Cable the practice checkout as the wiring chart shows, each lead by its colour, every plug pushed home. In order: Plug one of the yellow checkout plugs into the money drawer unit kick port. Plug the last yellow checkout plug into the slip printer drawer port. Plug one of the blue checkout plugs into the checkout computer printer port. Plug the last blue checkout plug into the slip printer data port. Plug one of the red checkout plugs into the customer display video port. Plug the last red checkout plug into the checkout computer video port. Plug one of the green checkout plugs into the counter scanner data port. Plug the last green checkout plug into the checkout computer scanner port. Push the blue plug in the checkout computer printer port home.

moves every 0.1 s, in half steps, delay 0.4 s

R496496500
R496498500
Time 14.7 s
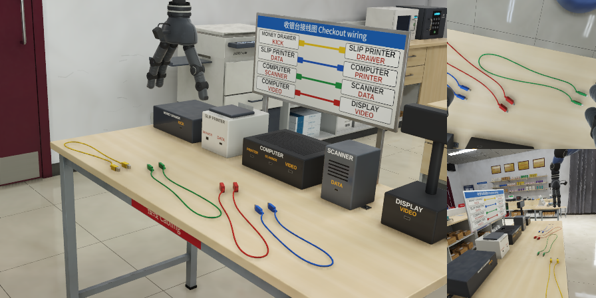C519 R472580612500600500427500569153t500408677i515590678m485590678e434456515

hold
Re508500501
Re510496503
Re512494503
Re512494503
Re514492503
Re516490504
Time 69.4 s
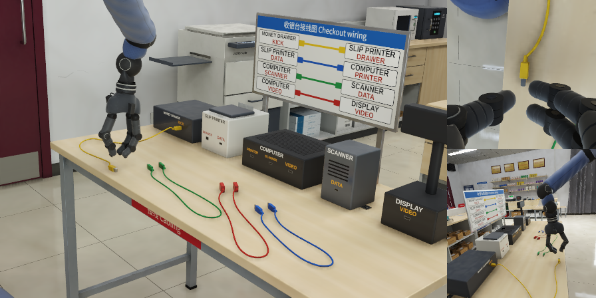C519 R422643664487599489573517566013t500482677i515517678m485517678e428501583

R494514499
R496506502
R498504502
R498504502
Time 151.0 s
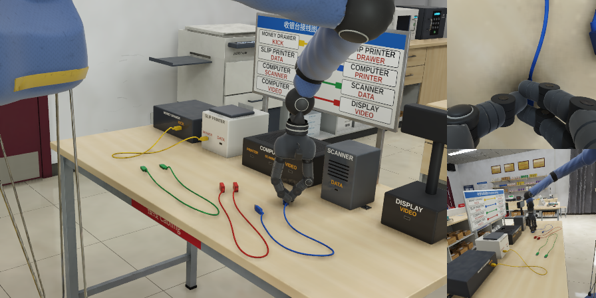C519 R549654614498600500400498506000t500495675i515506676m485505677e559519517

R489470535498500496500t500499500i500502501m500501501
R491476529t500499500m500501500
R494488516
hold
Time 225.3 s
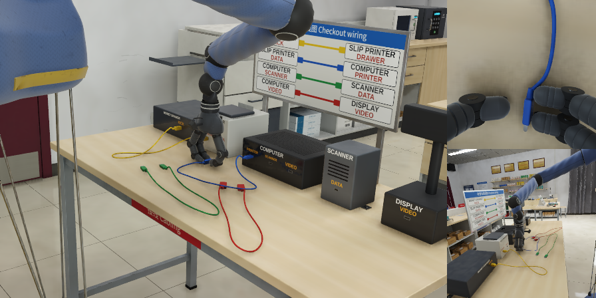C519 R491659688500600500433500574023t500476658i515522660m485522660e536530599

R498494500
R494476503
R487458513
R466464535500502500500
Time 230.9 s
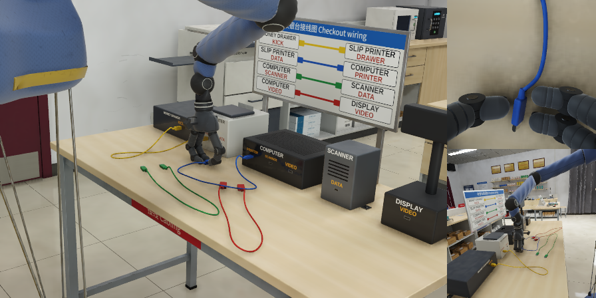C519 R490660689509599490436514575021t500476659i515519659m485519659e528527613

Rm500506503
Ri500506503
Rm500506503
Ri500506503m500506503
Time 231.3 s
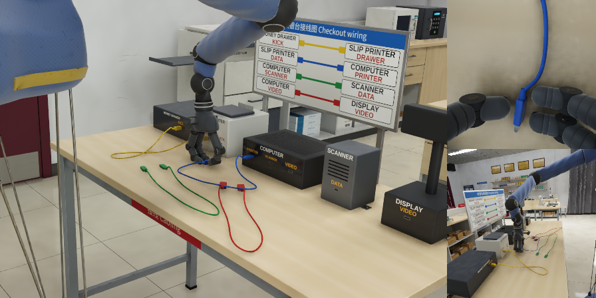C519 R490660689509599490436514575021t500477658i515520659m485519659e528527613

Rt500499501i500508504m500508504
R496488502502500502500e509486495
R494468501507502507500t500499500i500508504m500508504e523462488
R484462517513504511500i500503501m500503501e526464482
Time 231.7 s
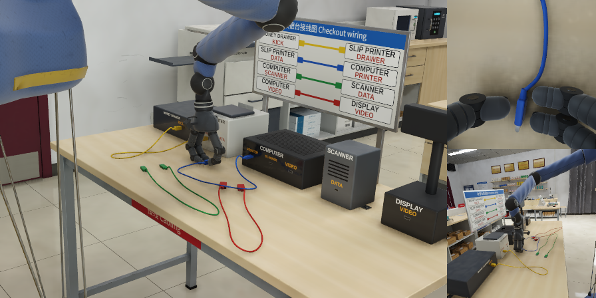C519 R490660689509599490436514575021t500477658i515520659m485520659e528527613

R468468539517506514500i500497498m500497498e516488483
R461486550519506514500i500495497m500496497e505512486
R463504549517506514500m500496498e501524486
R475516534515504512500
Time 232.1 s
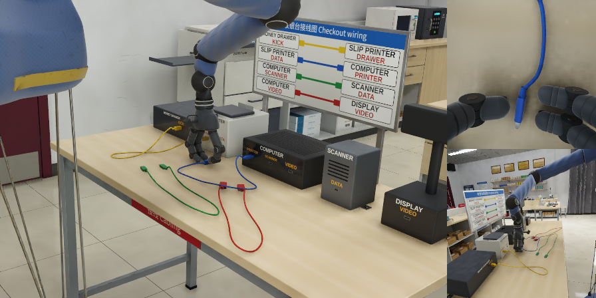C519 R490658689507599492436510576029t500476659i515527663m485527663e531523611

R484524517511502509500
R498518500509502507500
R507508489508502505500
R510500485
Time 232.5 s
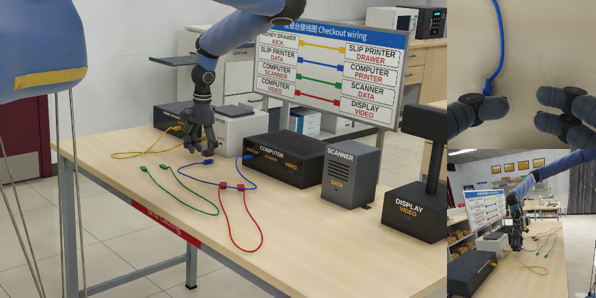C519 R483654699497600504439495579026t500476658i515524660m485524660e532523609

R508498483
R508498485
R508498485
R510498485t500499501
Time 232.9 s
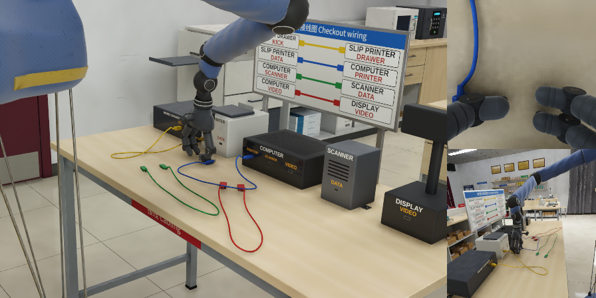C519 R482658700492599510441487580025t500476658i515523660m485523660e534527604

R510498485498500498500
R510498485494500497500
R507498487492500495500t500499500
R507500487491500493500
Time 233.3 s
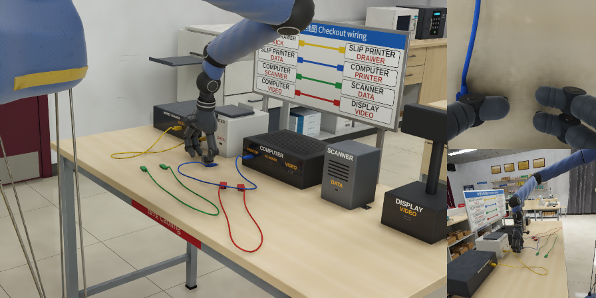C519 R485658697492599511441487579025t500476658i515523660m485523660e537527600

R505500488491500491500
R505500488487500491500
R505500488485500488500e476486544
R503502492483500486500
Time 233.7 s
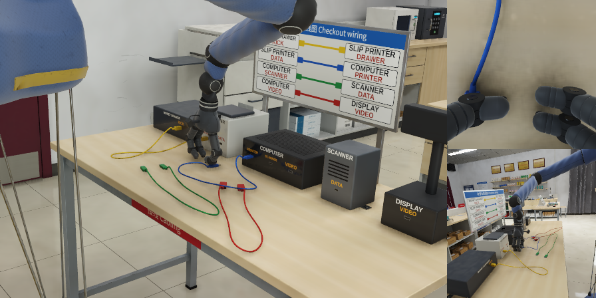C519 R487658694494600508441490580026t500475659i515523660m485523660e537526600

R505504492481498486500
R501506494479500486500
R500506496479500484500e447492565
R498502498487500489500
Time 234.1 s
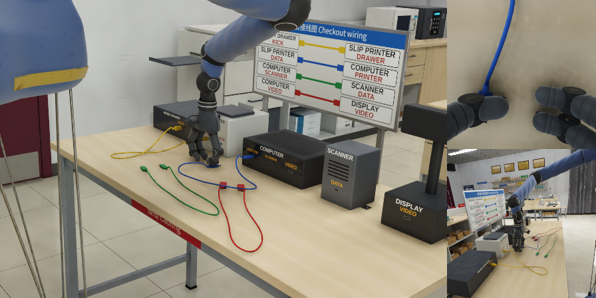C519 R489659691500600500440501580026t500475659i515523660m485523660e534524606

R498504496493500493500
R500504496i500501501
hold
Ri500501502
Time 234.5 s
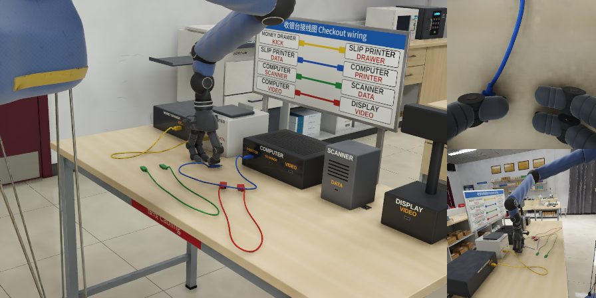C519 R490660690510599486441517579025t500475659i515523659m485523659e526522618

R500502498504506502500m500501502
R504498500509512507500m500502502e525502470
R506496503513518509500i500502502m500502502
R506494505515520510500
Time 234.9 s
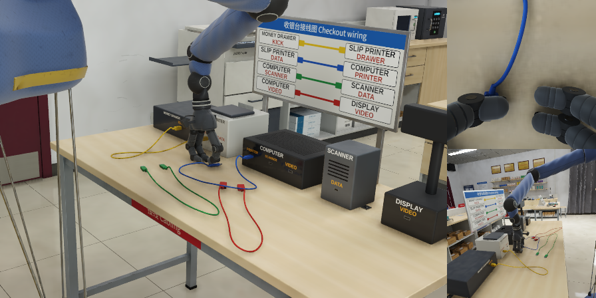C519 R490659690512598484441520578025t500475659i515522659m485522659e523522620

R502492502523514512500
R500490500530504517500i500500499m500499499
R501492492532500519500
R503492490530500517500
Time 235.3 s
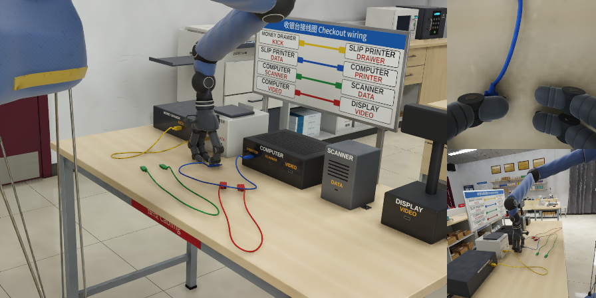C519 R491659690507599489447513584026t500475659i515523661m485523661e528522615

R503494488525500512500e540512418
R503496488515500508500t500500501
R503498486506500505500
R503500486500500502500t500499501
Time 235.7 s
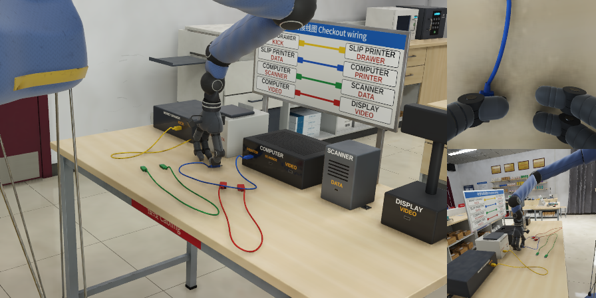C519 R492658690497600507452492587026t500475658i515523660m485523660e539524598

R503502488492500497500
R505504488485500490500
R503506490479500488500t500497502
R501508494475500488500
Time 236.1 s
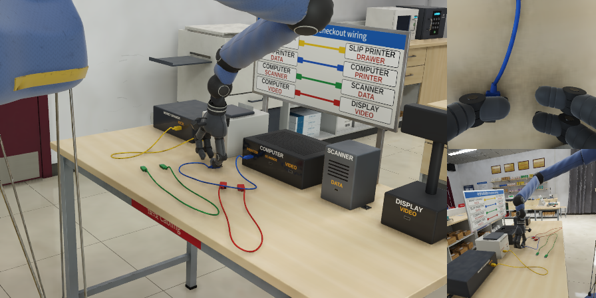C519 R493657688491598518453480586024t500477658i515523660m485523660e545525586

R500506496481500490500
Rt500496503
Rt500496503
hold
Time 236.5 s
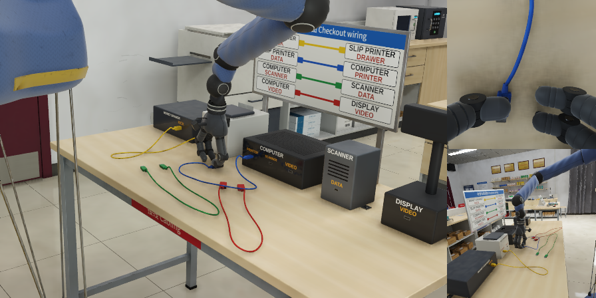C519 R494658686496600508452490587024t500477657i515523660m485523660e542524592

Rt500495503
hold
R496504500498502498500t500495503
R498504498492508495500
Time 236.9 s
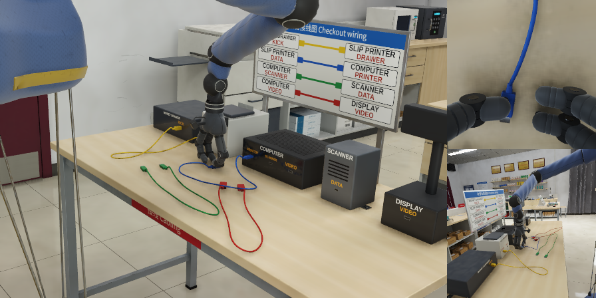C519 R495659685500600500452500588024t500477658i515523660m485523660e539523599

R498506496487512493500t500496504
R498508496485510492500
R498508496485504492500
R498506496t500496504
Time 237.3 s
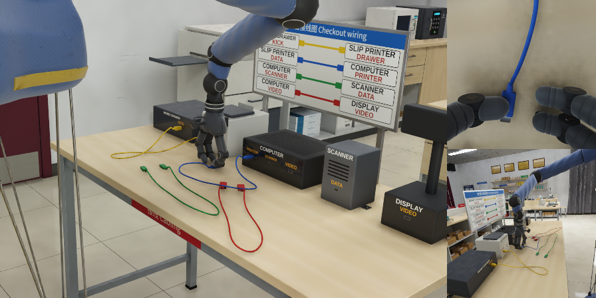C519 R495659685500600499452501588026t500475658i515523660m485523660e538523600

R498504496496500498500
hold
hold
Rt500496504
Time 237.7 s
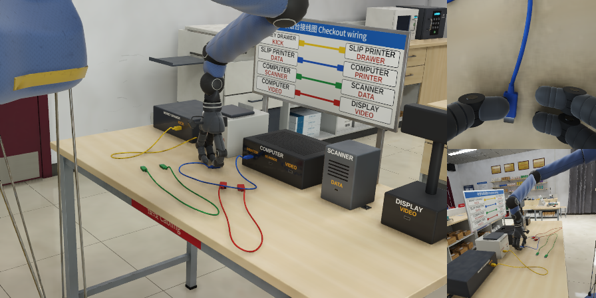C519 R495659684505599489458512590025t500476658i515523660m485523660e533523608

hold
R498506498
R498506496t500503501i500495500m500495500
R501506490t500504500
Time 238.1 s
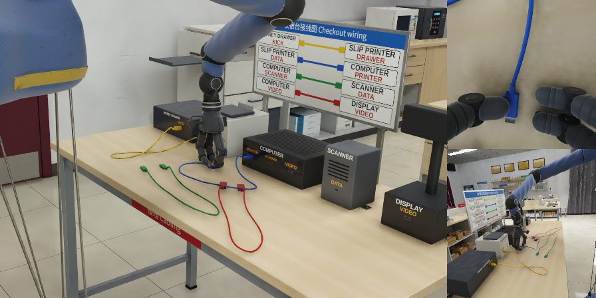C519 R495659684506599487458514590025t500476658i515523660m485523660e532523609

R503508486i500495500m500495500
R503508486t500502501i500495500m500495500
R501508488t500501502i500495500m500495500
Ri500495500m500495500
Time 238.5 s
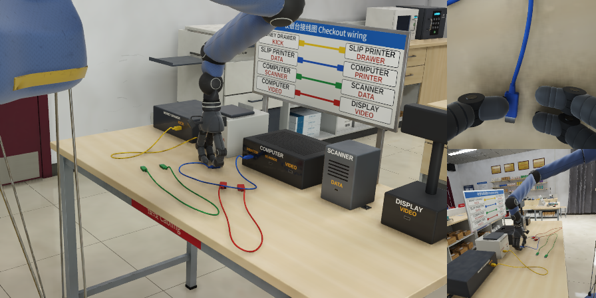C519 R495659684506599487458514590025t500476659i515523660m485522660e532523609

R498506496t500499503i500495500m500495500
Rt500499504i500495500m500499500
Rt500500504i500500499
Rt500501503i500500499
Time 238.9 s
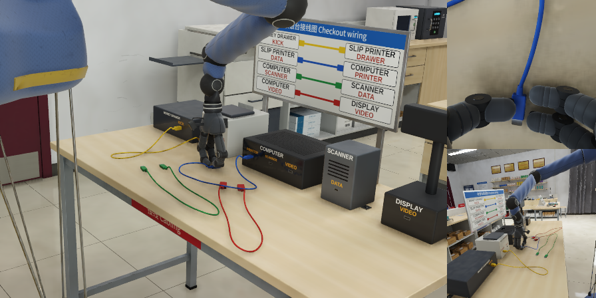C519 R496660682506599488458514590011t500483655i515516660m485516660e533524607

Rt500501503m500500499
Rt500501503
hold
R498508500500506500500t500501503
R498506498500518500500e498508500
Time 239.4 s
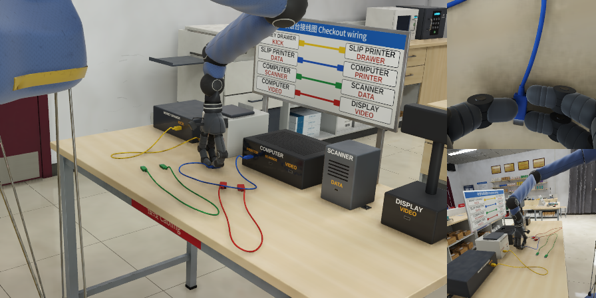C519 R496659682506599488458514590007t500485655i515515661m485515661e533523607

R498504496500530500500
R500504496500534500500t500498502i500497498m500497498
R501504494500536500500t500497502
R501504494500536500500m500495498e501512494
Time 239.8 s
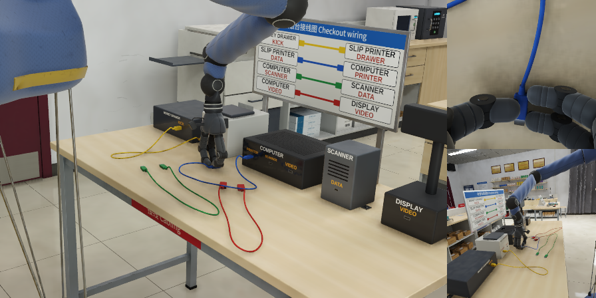C519 R497660682506599487461514591005t500487655i515515660m485515660e533524607

R501504494500536500500i500498500e502496500
R501504494500536500500e502490504
R501504494500536500500
R501504494500536500500
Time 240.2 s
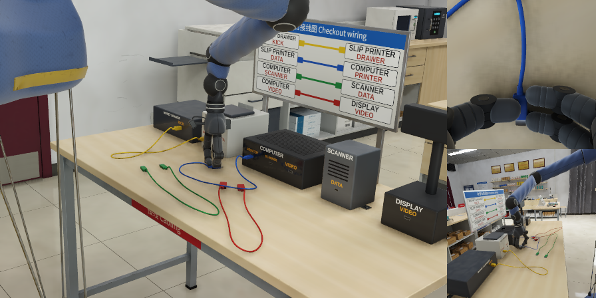C519 R497660681502599486485514598005t500488655i515513659m485516660e534526605

R499504494500536500500t500499502
R499504494500536500500
R499504494500536500500
R499504494500536500500
